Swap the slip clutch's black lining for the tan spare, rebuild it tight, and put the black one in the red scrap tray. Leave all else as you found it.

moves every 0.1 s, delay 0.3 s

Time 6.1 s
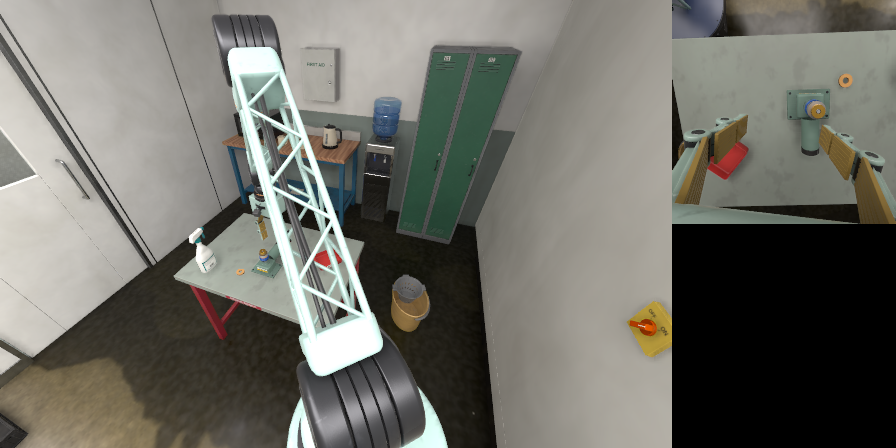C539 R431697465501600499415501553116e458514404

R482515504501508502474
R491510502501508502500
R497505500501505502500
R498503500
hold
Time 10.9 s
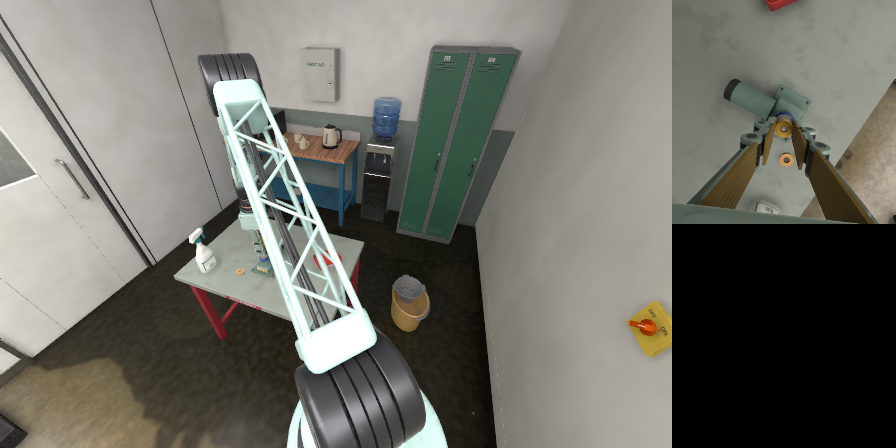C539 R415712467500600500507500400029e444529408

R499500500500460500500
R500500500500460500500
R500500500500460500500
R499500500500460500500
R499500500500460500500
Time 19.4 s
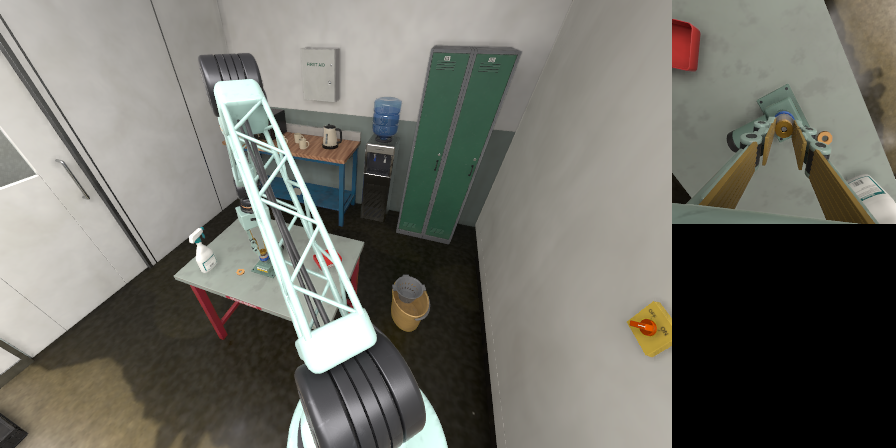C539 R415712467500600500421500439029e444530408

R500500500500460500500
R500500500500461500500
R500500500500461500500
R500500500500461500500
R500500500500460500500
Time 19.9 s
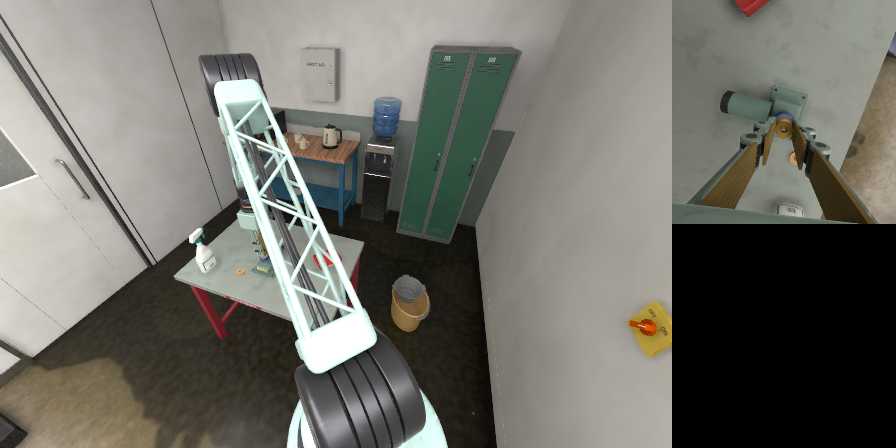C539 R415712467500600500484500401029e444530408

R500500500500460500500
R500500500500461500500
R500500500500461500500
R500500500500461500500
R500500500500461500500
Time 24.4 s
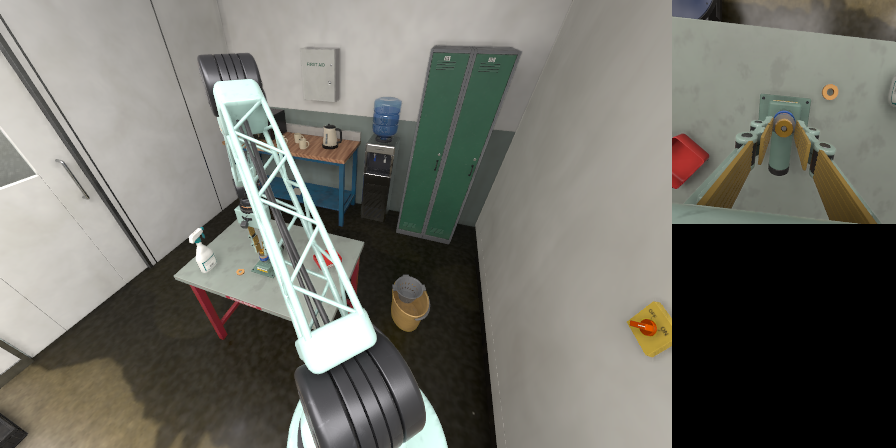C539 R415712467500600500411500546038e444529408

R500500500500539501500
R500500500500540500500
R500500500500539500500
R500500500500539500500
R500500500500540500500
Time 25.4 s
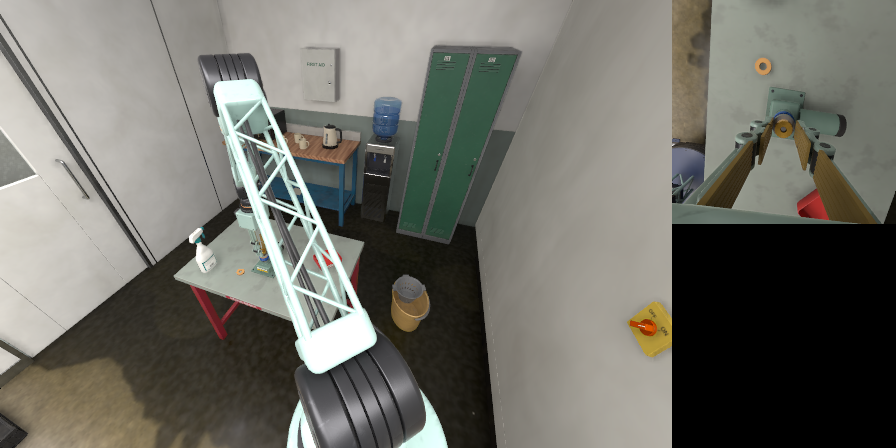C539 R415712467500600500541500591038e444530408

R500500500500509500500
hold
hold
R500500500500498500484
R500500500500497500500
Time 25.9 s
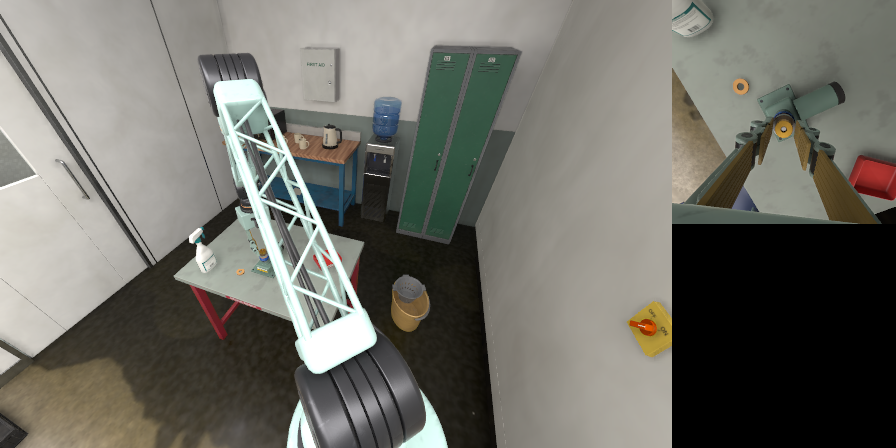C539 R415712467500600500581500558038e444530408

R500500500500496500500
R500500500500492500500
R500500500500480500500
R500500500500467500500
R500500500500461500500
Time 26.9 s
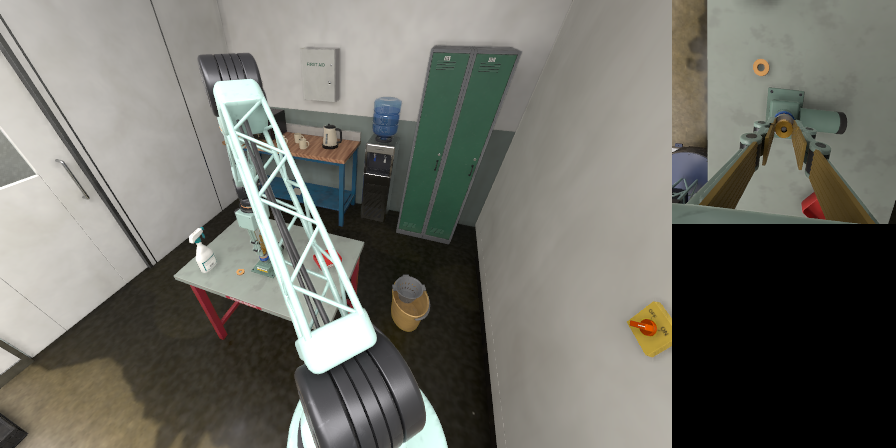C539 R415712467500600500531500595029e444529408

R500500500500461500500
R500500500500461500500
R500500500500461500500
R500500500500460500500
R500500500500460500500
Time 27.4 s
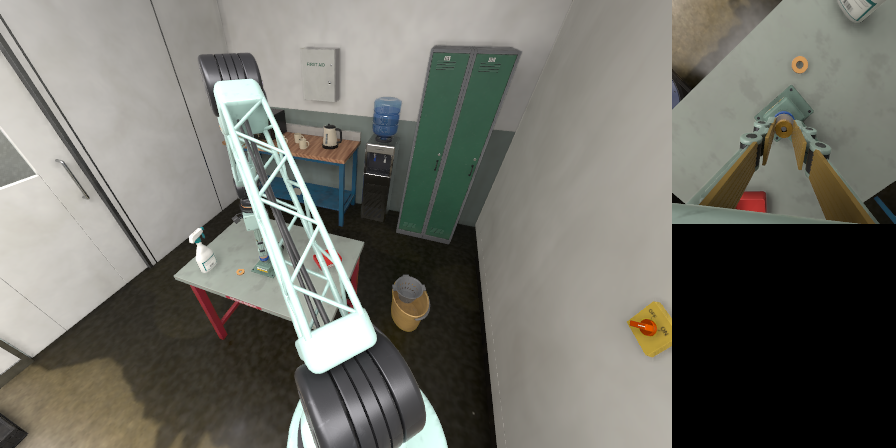C539 R415712467500600500459500591029e444529408

R500500501500461500500
R500500501500461500500
R500500500500461500500
R500500500500461500500
R500500500500461500500
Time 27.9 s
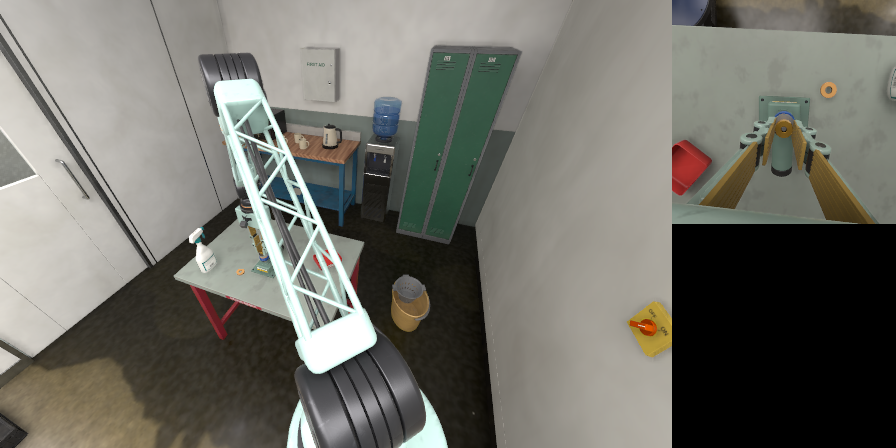C539 R415712467500600500407500538029e444529408

R500500501500461500500
R500500500500461500500
R500500500500460500500
R500500500500460500500
R500500500500461500500
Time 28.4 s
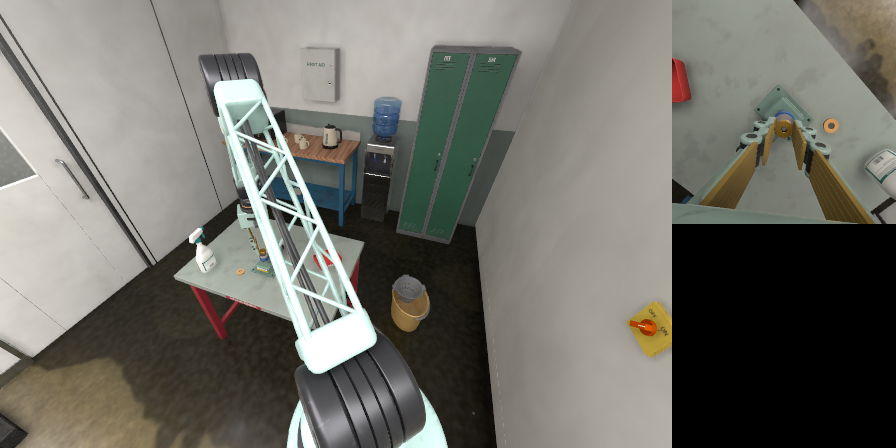C539 R415712467500600500406500465029e445530408

R500500500500461500500
R500500500500461500500
R500500500500461500500
R500500500500461500500
R500500500500461500500
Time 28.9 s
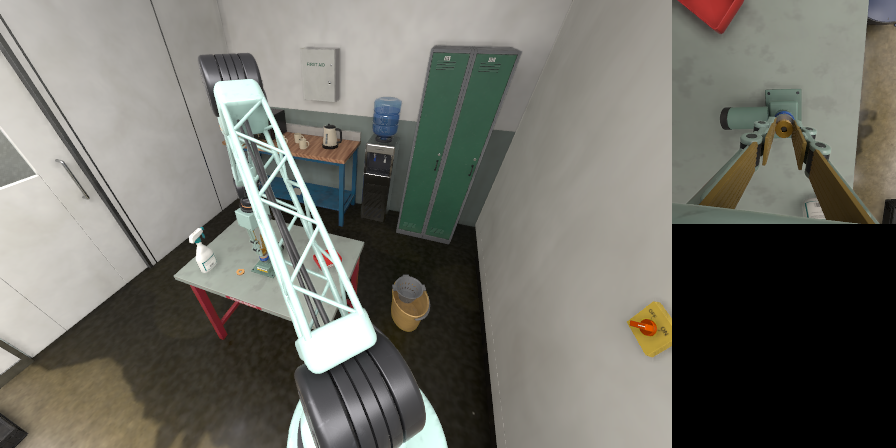C539 R415712467500600500456500410029e444529408

R500500500500461500500
R500500500500461500500
R500500500500461500500
R500499500500461500500
R500499500500460500500
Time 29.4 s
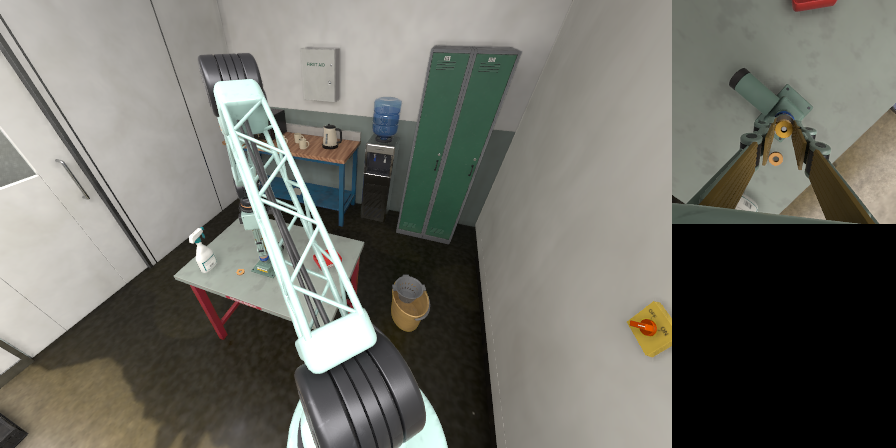C539 R415712467500600500529500404029e444530408

R500499500500460500500
R500498500500461500500
R500498500500461500500
R500498500500461500500
R500497500500461500500
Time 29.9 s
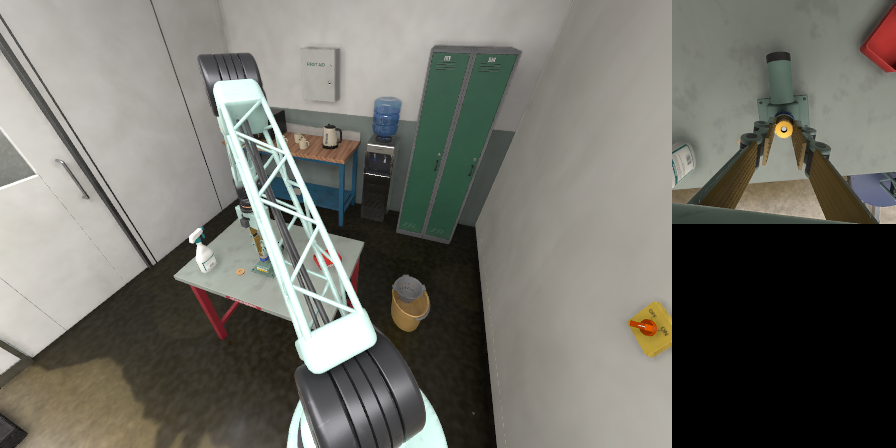C539 R415712467500600500587500450029e444529408

R500497500500462500500
R500497500500476500500
R500497500500492500500
hold
R500497500500500500500
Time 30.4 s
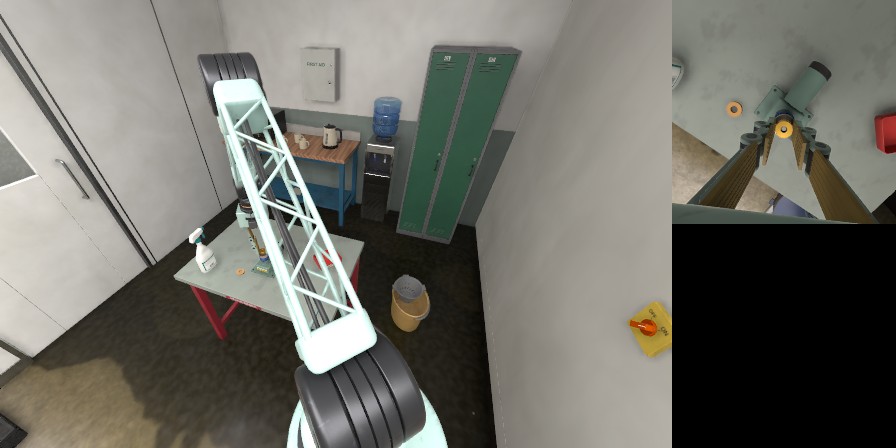C539 R415712467500600500598500522029e444529408

R500497500500500500510
R500497500500502500509
R500497500500505500500
R500498500500518500500
R500501499500532500500
R500501499500538500500
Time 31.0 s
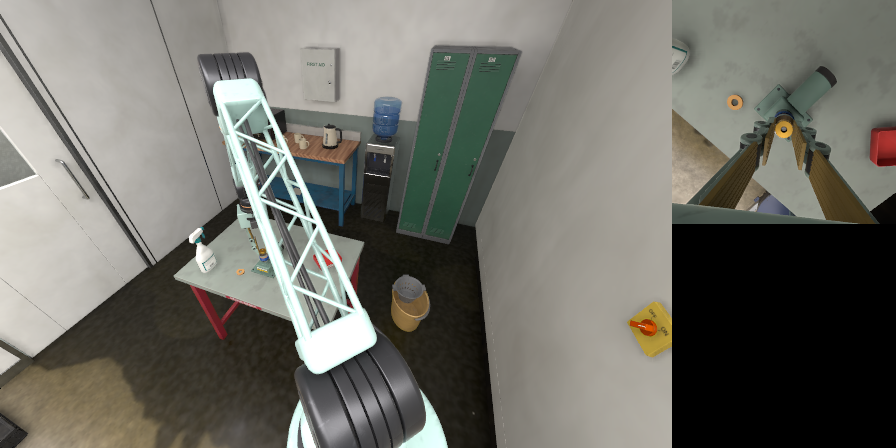C539 R415712467500600500596500528031e444529408

R500500500500539500500
R500500500500540500500
R500501500500540500500
R500500500500539500500
R500500500500539500500
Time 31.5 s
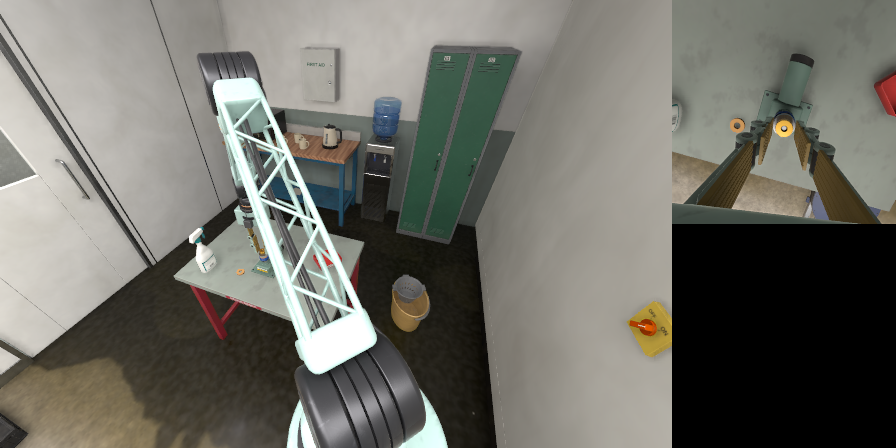C539 R415711467500600500596500473038e444529408

R500500500500539500500
R500500500500539500500
R500501500500539500500
R500501500500540500500
R500500500500540500500
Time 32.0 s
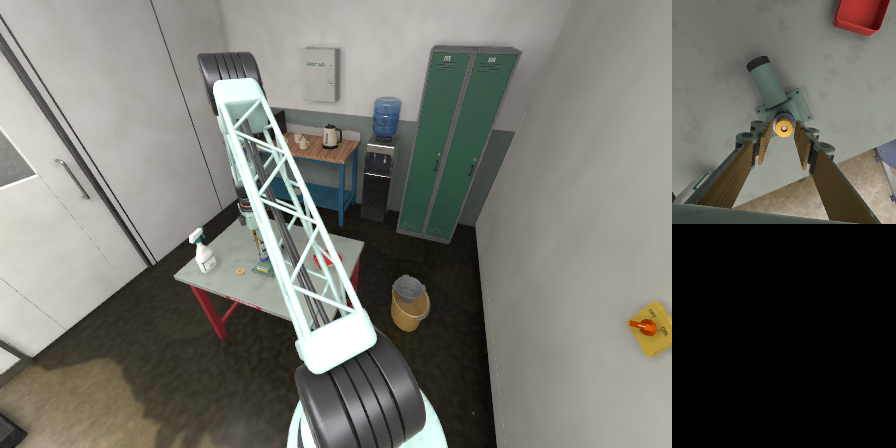C539 R415711467500600500551500414038e444529408

R500500500500539500500
R500500500500539500500
R500500500500539500500
R500500500500539500500
R500500500500539500500
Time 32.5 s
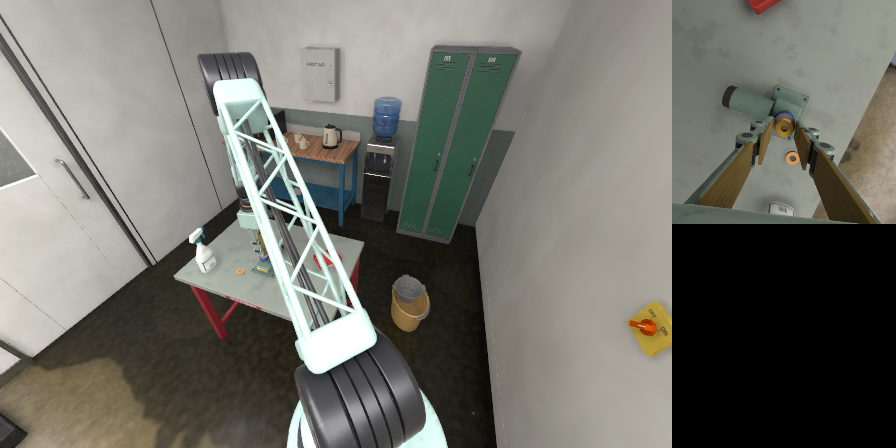C539 R415711467500600500479500402038e444529408

R500500500500539500500
R500500500500540500500
R500500500500540500500
R500501500500539500500
R500500500500539500500
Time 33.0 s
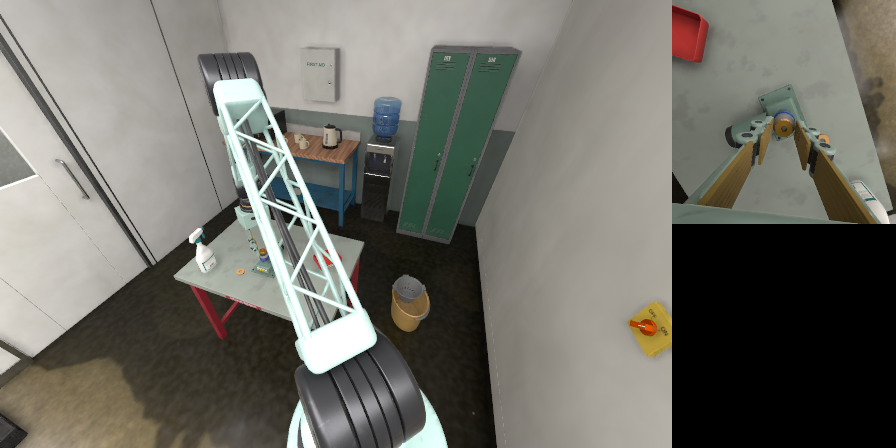C539 R415712467500600500418500443038e444529408

R500500500500539500500
R500500500500539500500
R500500500500539500500
R500500500500540500500
R500500500500540500500
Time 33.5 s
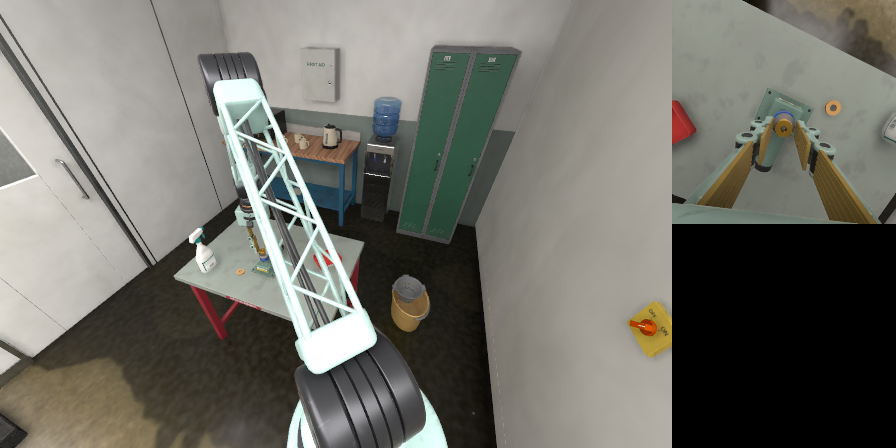C539 R415712467500600500401500515038e444529408

R500501500500539500500
R500500500500539500500
R500500500500539500500
R500500500500539500500
R500501500500539500500
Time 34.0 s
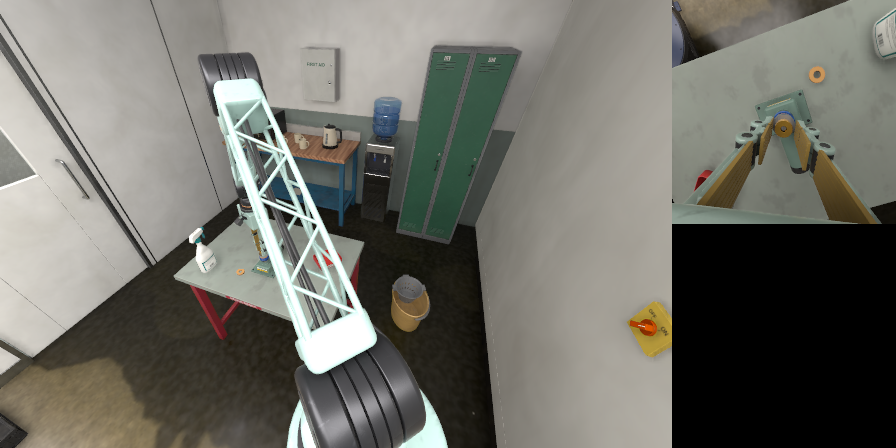C539 R415712467500600500439500579038e444529408

R500500500500540500500
R500500500500540500500
R500500500500539500500
R500500500500539500500
R500500500500539500500
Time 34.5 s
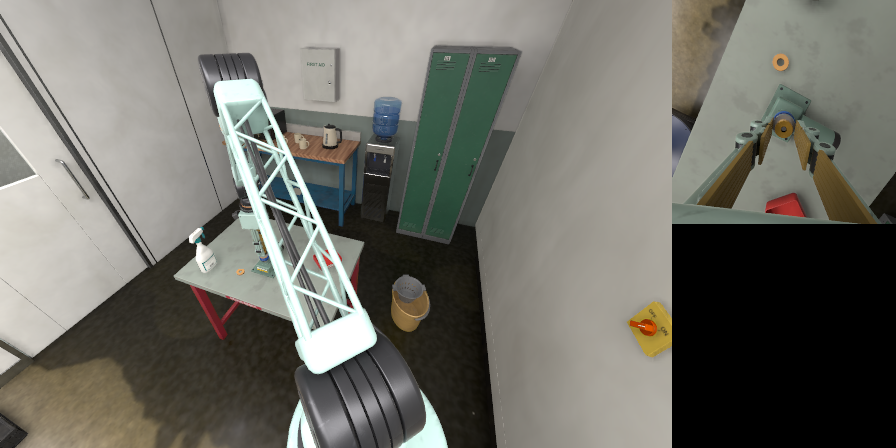C539 R415712467500600500510500600038e444529408

R500500500500538500500
R500500500500526500500
hold
hold
R500500500500498500484
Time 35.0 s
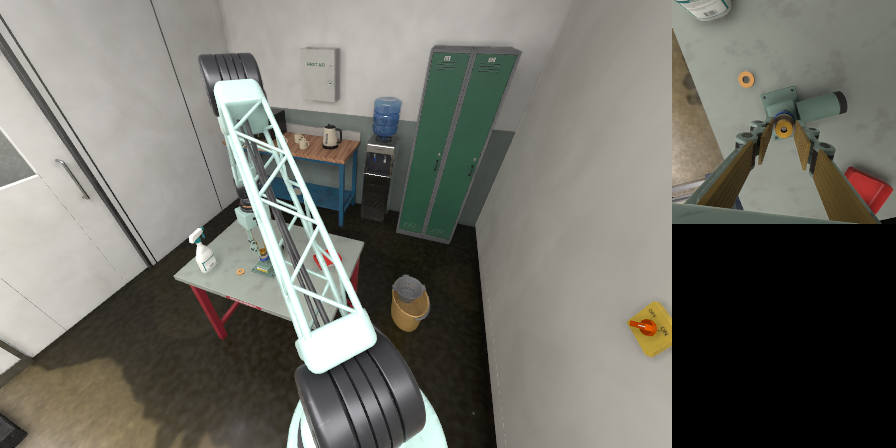C539 R415712467500600500575500567038e444529408

R500500500500497500500
R500500500500496500500
R500500500500492500500
R500500500500479500500
R500500500500466500500
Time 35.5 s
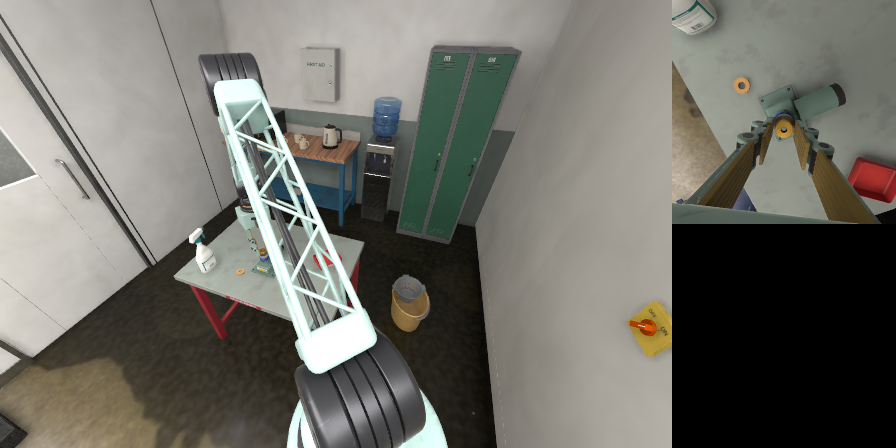C539 R415712467500600500579500561031e444529408

R500500500500460500491
R500500500500459500500
R500500500500459500500
R500500500500459500500
R500500500500459500500
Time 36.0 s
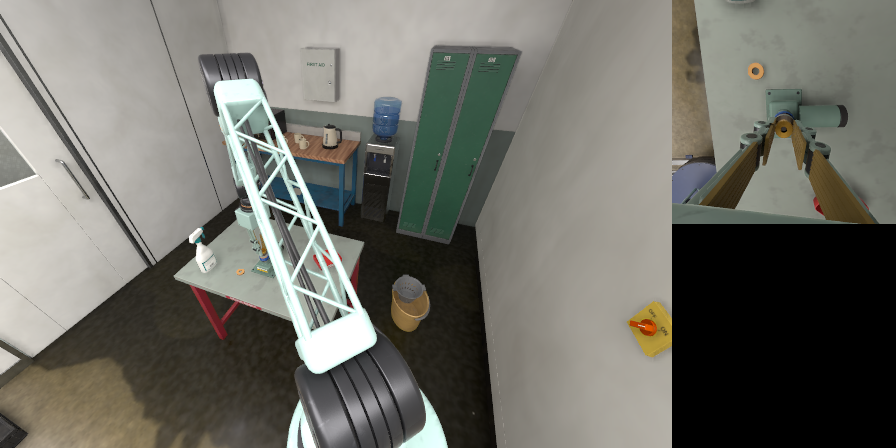C539 R415712467500600500543500590029e444529408

R500500500500459500500
R500500500500459500500
R500500500500459500500
R500500500500459500500
R500500500500459500500
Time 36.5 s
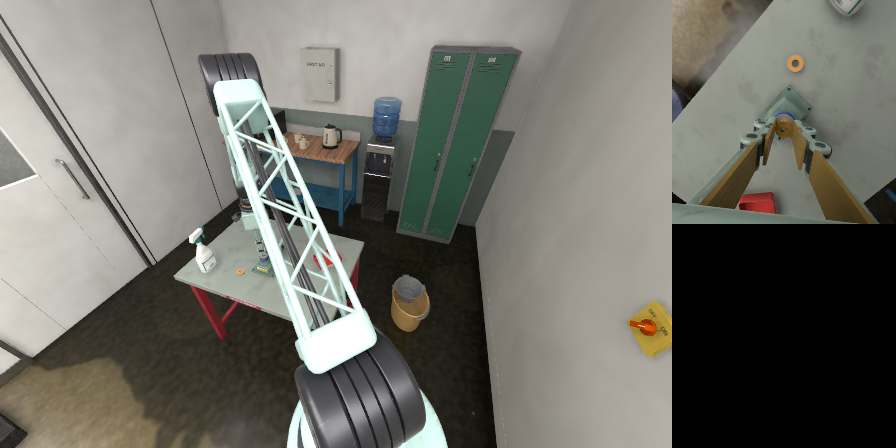C539 R415712467500600500467500594029e444529408

R500500500500459500500
R500500500500459500500
R500500501500460500500
R500500501500460500500
R500500501500459500500
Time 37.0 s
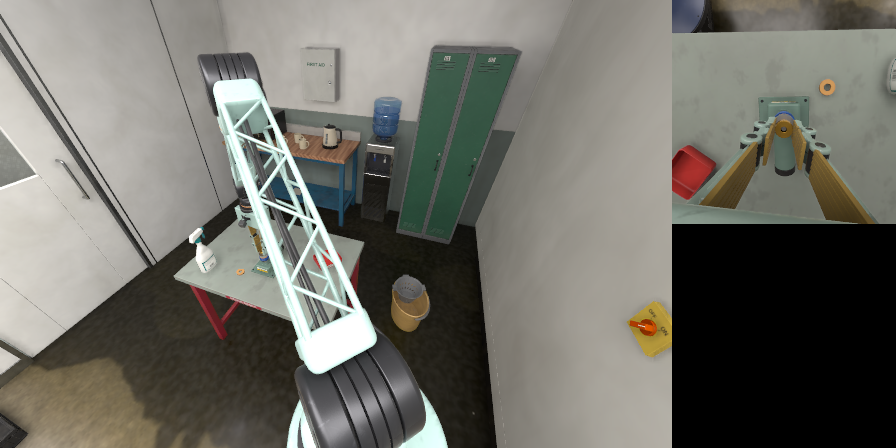C539 R415712467500600500410500543029e444529408

R500500501500459500500
R500500500500459500500
R500500501500459500500
R500500501500459500500
R500500501500459500500
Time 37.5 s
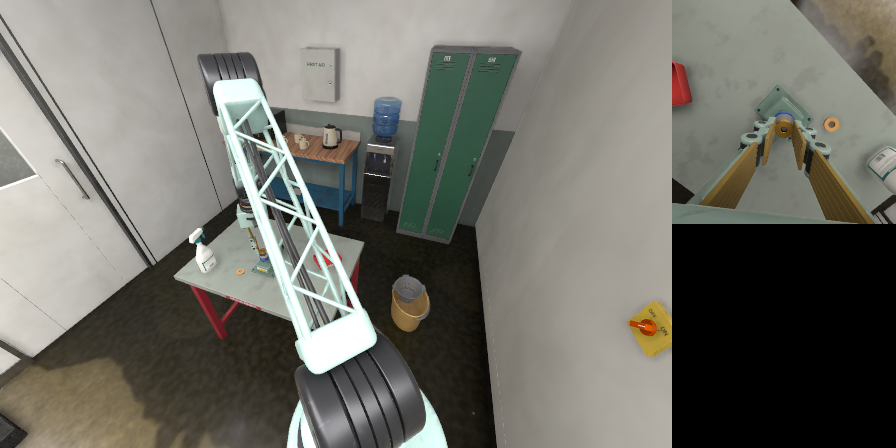C539 R415712467500600500405500467029e444529408

R500500500500459500500
R500500500500459500500
R500500500500459500500
R500500500500459500500
R500500500500459500500
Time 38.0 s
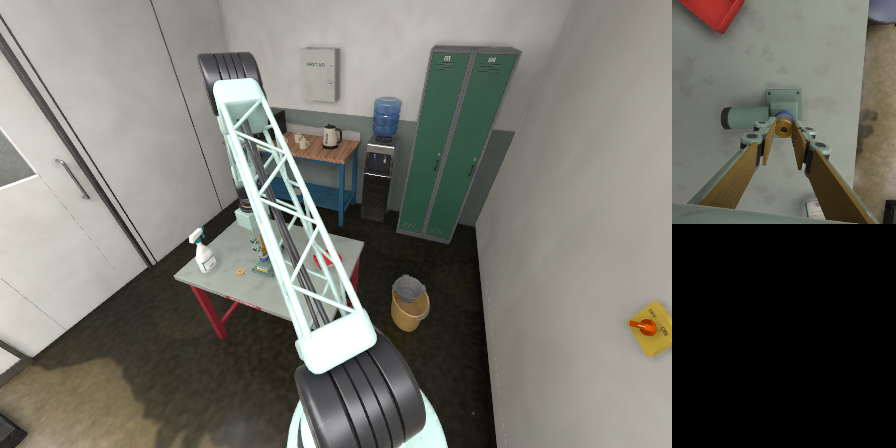C539 R415712467500600500456500410029e444529408

R500500500500459500500
R500500500500460500500
R500500500500460500500
R500499500500459500500
R500499500500459500500
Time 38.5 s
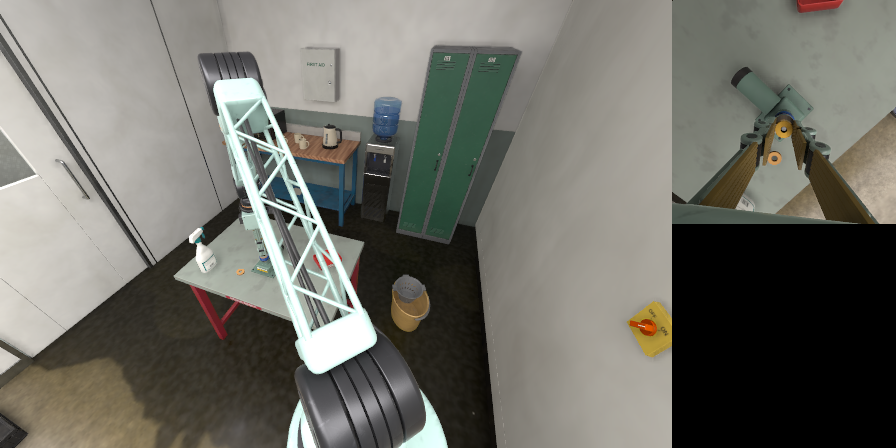C539 R415712467500600500533500406029e444529408

R500499500500459500500
R500499500500459500500
R500498500500459500500
R500498500500459500500
R500498499500459499500
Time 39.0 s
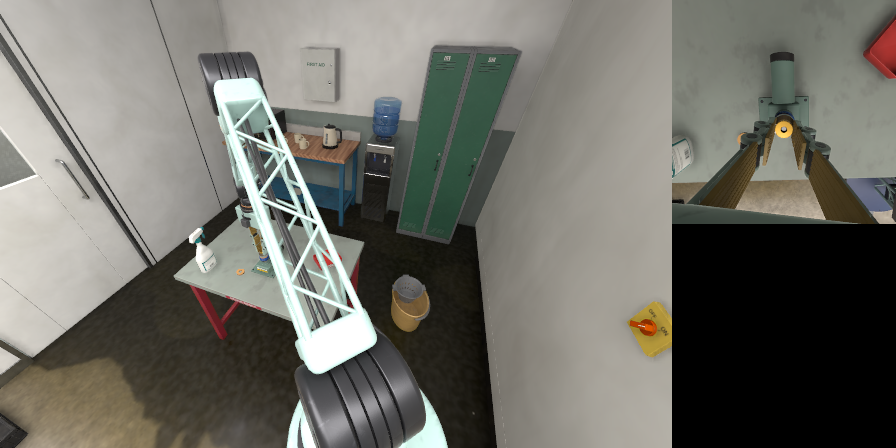C539 R415711467500600500590500456029e445529408

R500497499500470500500
R500497499500487500500
hold
hold
R500498500500502500510
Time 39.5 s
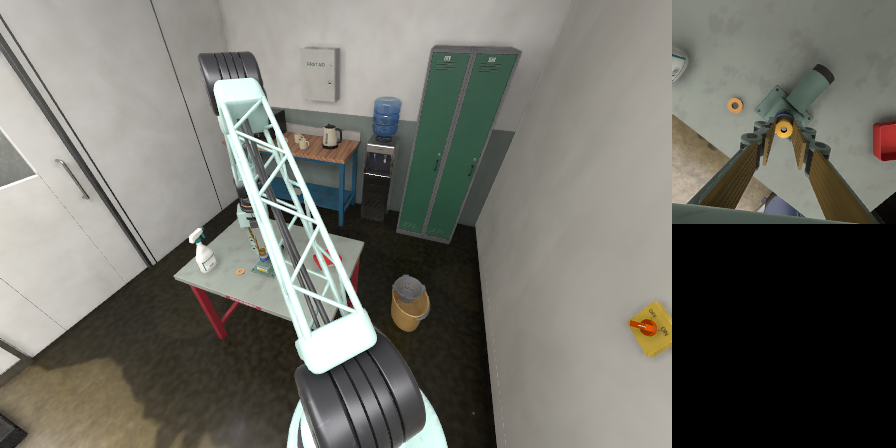C539 R415711467499600500597500526029e445529408

R500498500500507500500
R500498500500520500500
R500498499500533500500
R500499499500539500500
R500501500500540500500
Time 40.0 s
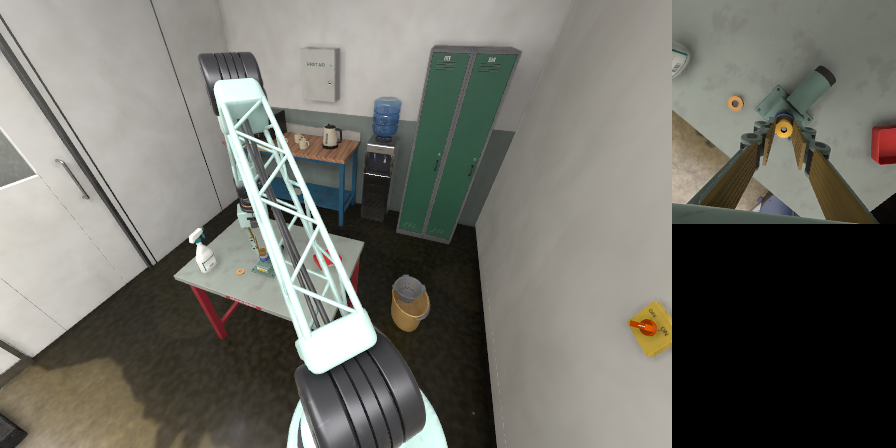C539 R415711467500600500597500524029e445529408

R500500500500540500500
R500500500500540500500
R500500500500539500500
R500501500500539500500
R500501500499540500500
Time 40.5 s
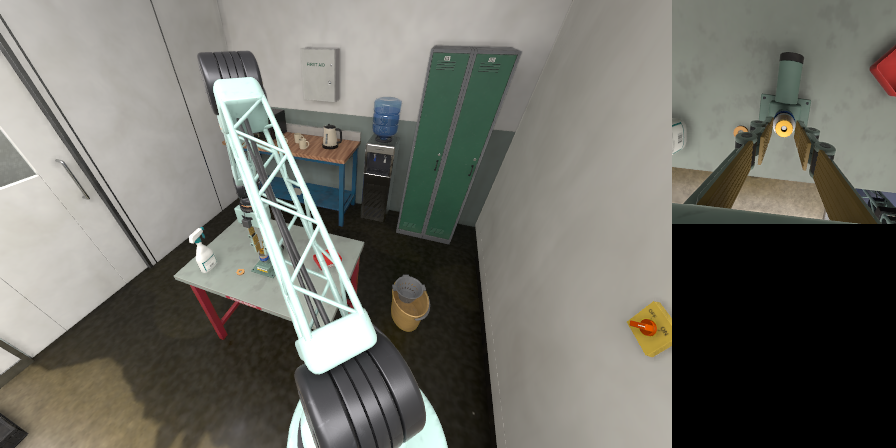C539 R415711467500600500590500456039e445528408

R500500500500540500500
R500500500500539500500
R500500500500539500500
R500500500500539500500
R500500500500539500500
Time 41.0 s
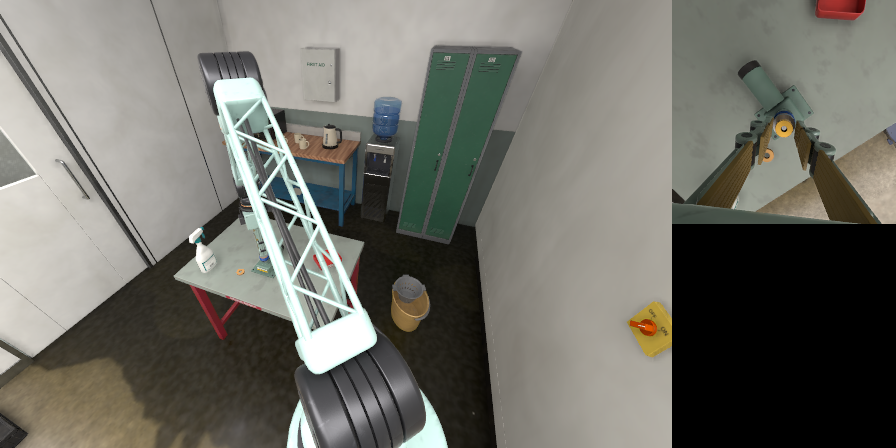C539 R415711467500600500535500406039e444529408

R500500500500540500500
R500501500500540500500
R500500500500539500500
R500500500500539500500
R500500500500539500500
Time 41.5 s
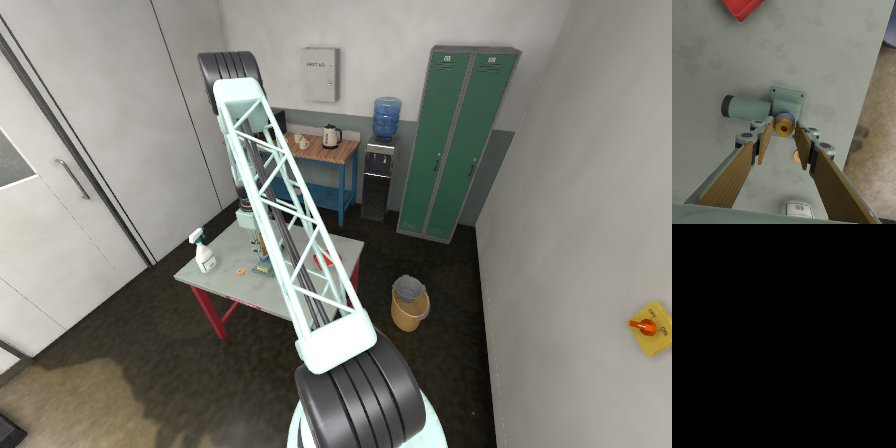C539 R415711467500600500461500408039e444529408

R500500500500539500500
R500500500500539500500
R500500500500540500500
R500500500500540500500
R500500500500539500500
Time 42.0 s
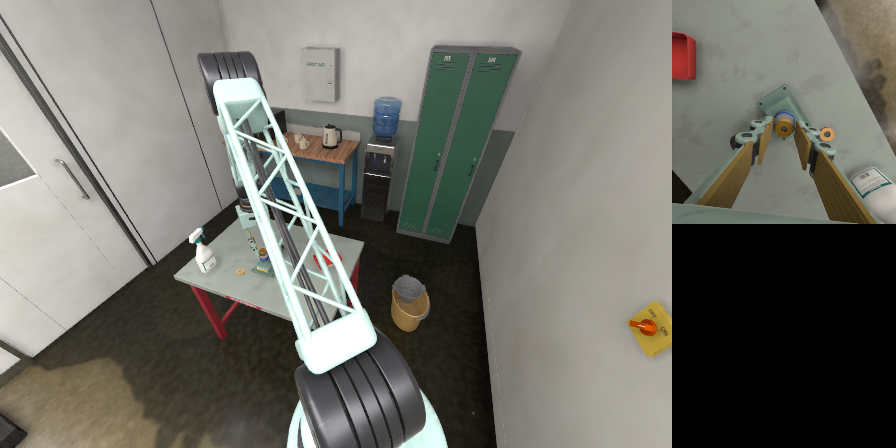C539 R415711467500600500409500459039e444529408

R500500500500539500500
R500501500500539500500
R500500500500540500500
R500500500500540500500
R500500500500539500500
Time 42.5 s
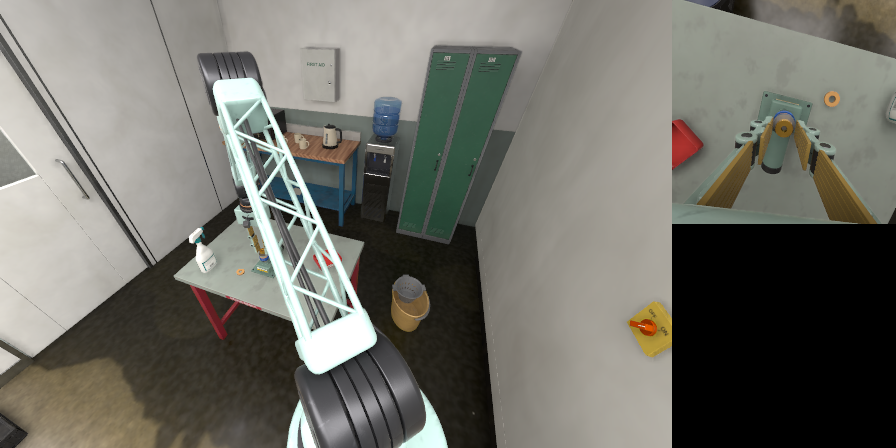C539 R415711467500600500406500533039e444529408

R500501500500539500500
R500500500500539500500
R500500500500539500500
R500500500500540500500
R500501500501540500500
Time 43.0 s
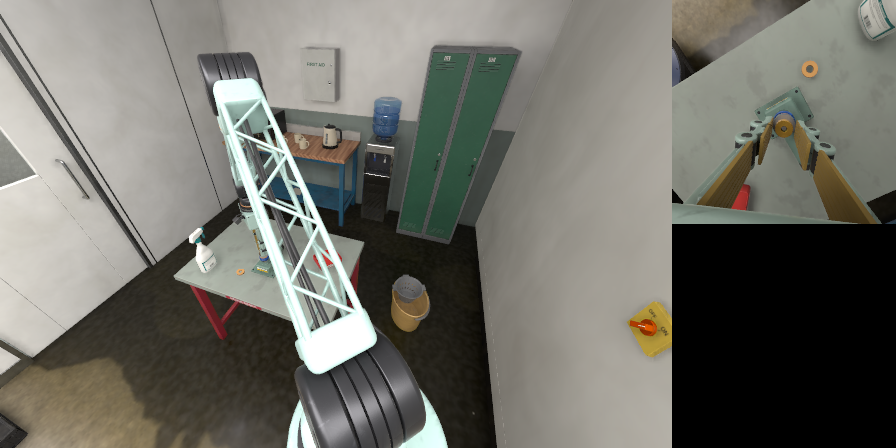C539 R415711467500600500454500589039e444529408

R500500500501539500500
R500500500500539500500
R500500500500539500500
R500500500500540500500
R500500500500538500500
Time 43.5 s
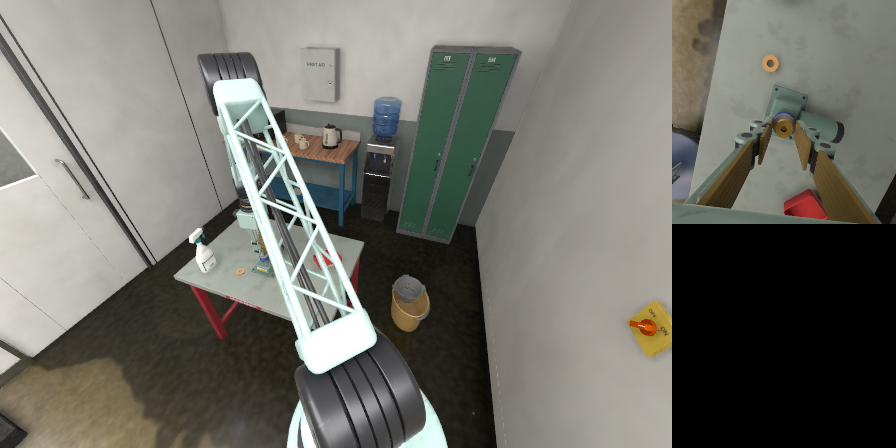C539 R415712467500600500528500596039e444529408

R500500500500524500500
hold
R500500500500501500500
hold
R500500500500499500483
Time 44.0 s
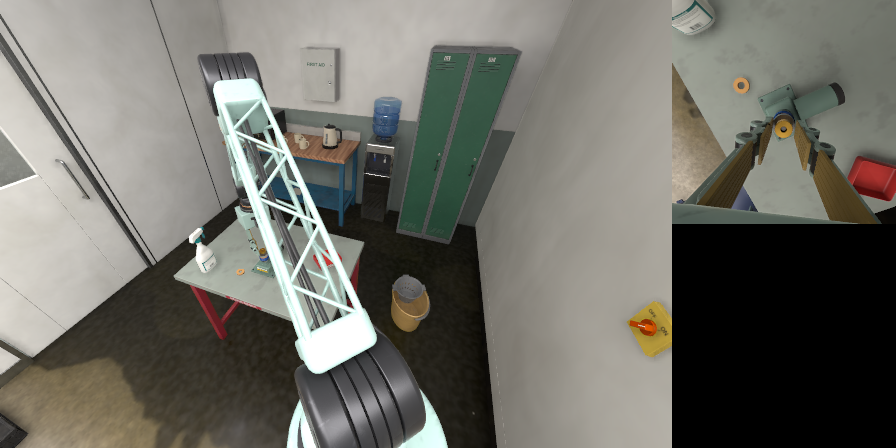C539 R415712467500600500581500559039e444529408

R500500500500498500500
R500500500500497500500
R500500500500496500500
R500500500500493500500
R500500500500481500500
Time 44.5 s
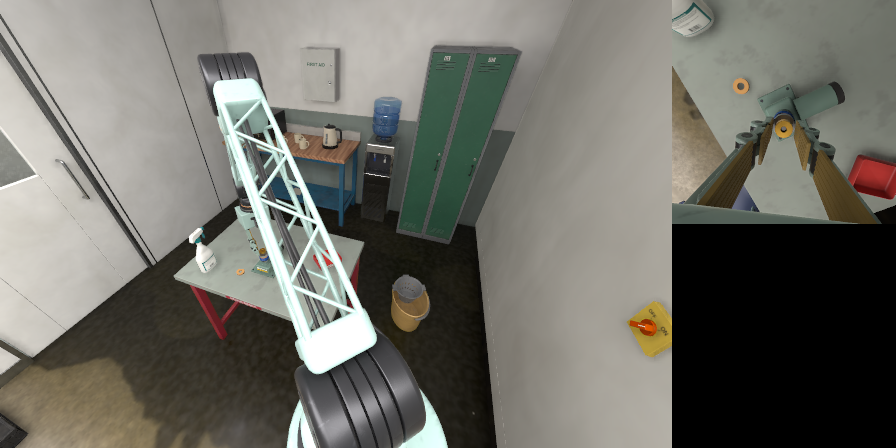C539 R415712467500600500580500559034e444529408

R500500500500468500500
R500500500500462500490
R500500500500461500500
R500500500500461500500
R500500500500461500500
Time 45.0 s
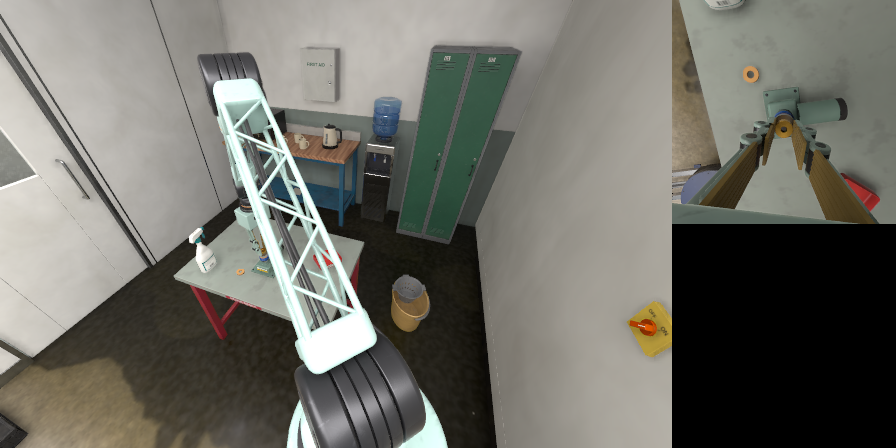C539 R415712467500600500554500584029e444529408

R500500500500461500500
R500500500500461500500
R500500500500460500500
R500500500500460500500
R500500500500461500500
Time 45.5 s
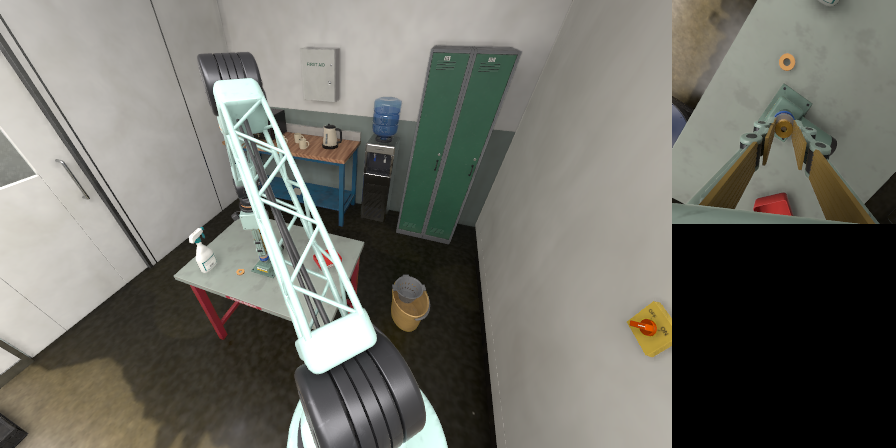C539 R415712467500600500482500598029e444529408

R500500500500461500500
R500500500500461500500
R500500500500461500500
R500500500500461500500
R500500500500461500500
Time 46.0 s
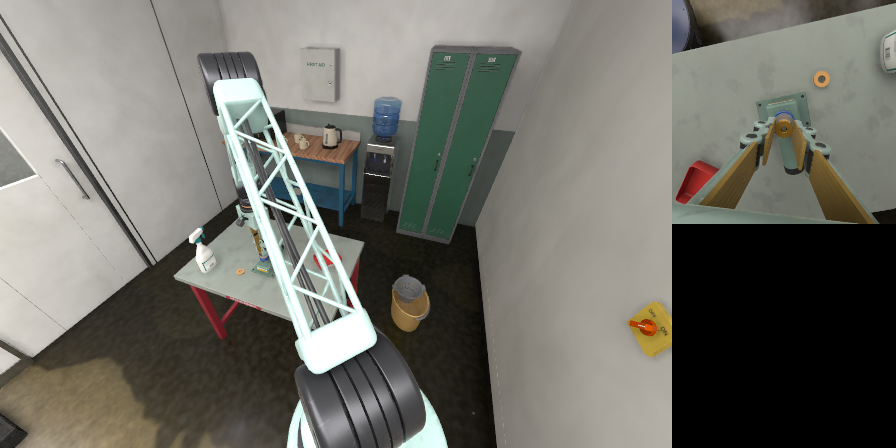C539 R415712467500600500419500559029e444529408

R500500500500461500500
R500500500500460500500
R500500500500460500500
R500500500500461499500
R500500500500461500500
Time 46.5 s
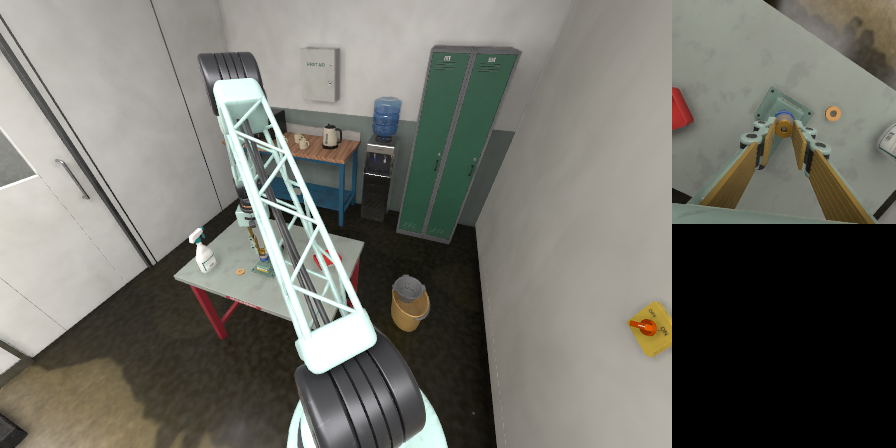C539 R415711467500600500401500488029e444529408

R500500500500461500500
R500500500500461500500
R500500500500461500500
R500500500500460500500
R500500500500461500500
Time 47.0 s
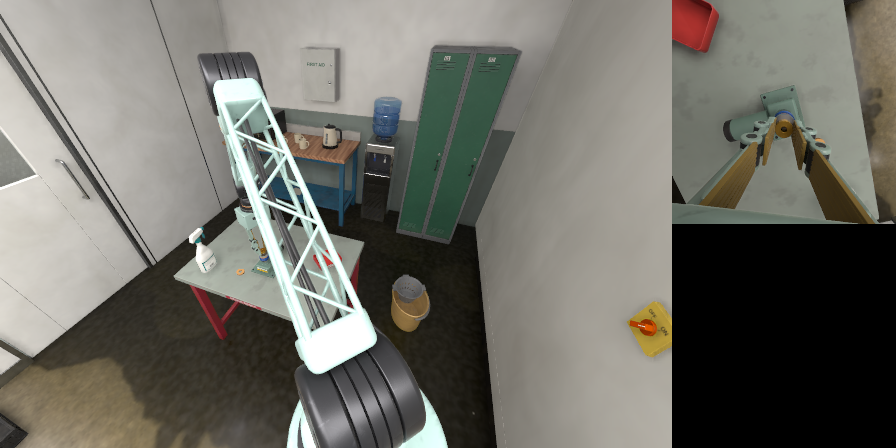C539 R415711467500600500436500424029e444529408

R500499500500461500500
R500499500500461500500
R500500500500461500500
R500500500500461500500
R500499500500461500500
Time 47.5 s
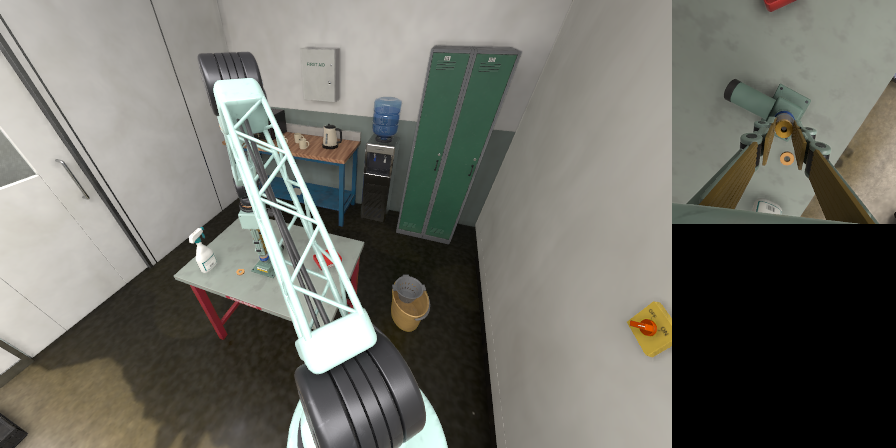C539 R415711467500600500505500400029e444529408

R500499500500460500500
R500499500500460500500
R500499500500461500500
R500499500500461500500
R500499500500461500500
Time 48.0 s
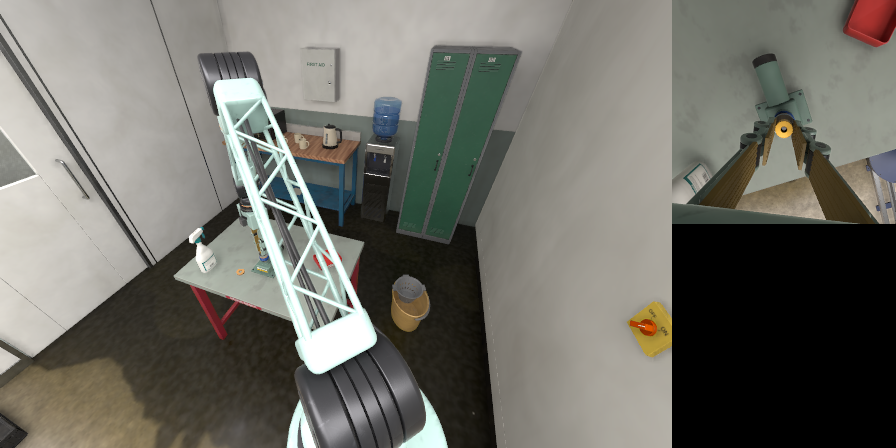C539 R415711467500600500573500431029e445529408

R500498500500461500500
R500498500500461500500
R500499500500462500500
R500500500500474500500
R500499500500490500500
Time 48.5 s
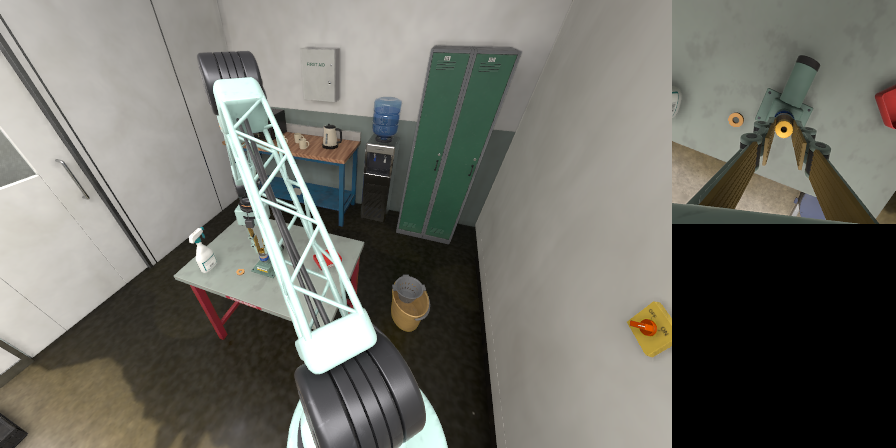C539 R415711467500600500600500499029e444529408

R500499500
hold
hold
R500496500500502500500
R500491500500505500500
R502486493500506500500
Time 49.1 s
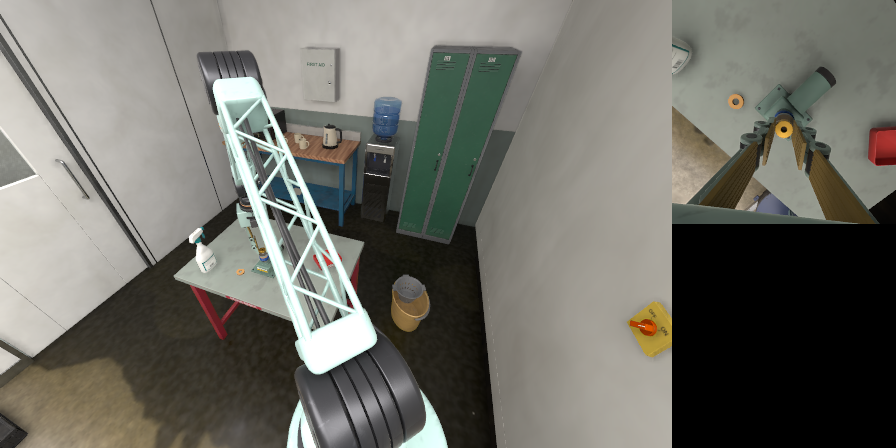C539 R415711467500600500596500529029e444528408

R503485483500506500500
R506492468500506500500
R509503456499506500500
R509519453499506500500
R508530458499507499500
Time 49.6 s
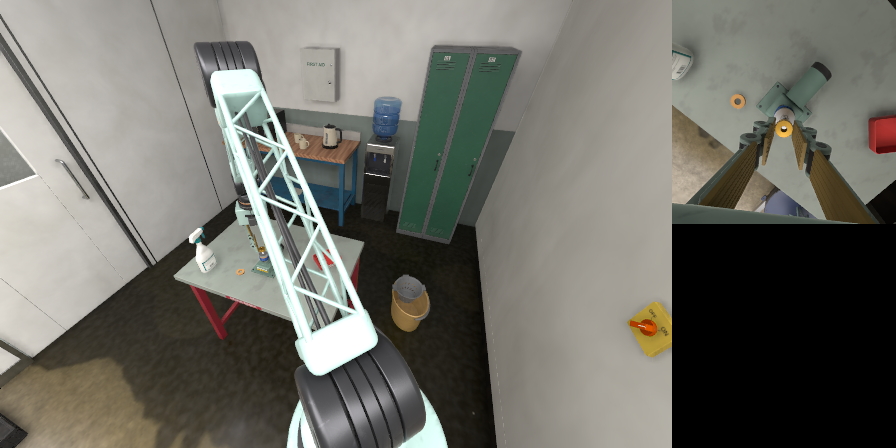C539 R416706464500600501598500521030e445523405

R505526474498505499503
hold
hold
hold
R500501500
